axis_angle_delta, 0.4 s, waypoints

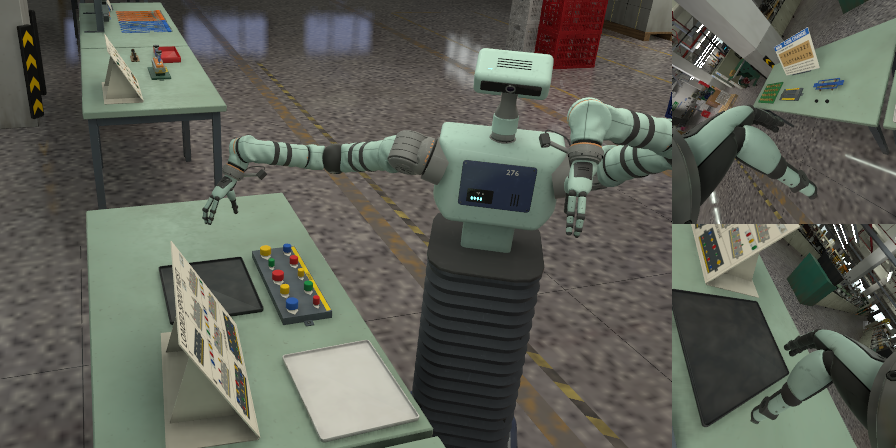R 99 -756 173, 0 -1 -100, 86 -51 0, 81, tips 12 -11 103, 18 89 104, 4 90 105. L 523 120 484, 0 0 -100, -100 0 0, 81, tips 13 10 103, 18 -89 104, 3 -90 105. Base. Camera 1806 -103 1056, -88 -16 -44, -20 98 4

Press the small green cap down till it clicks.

done
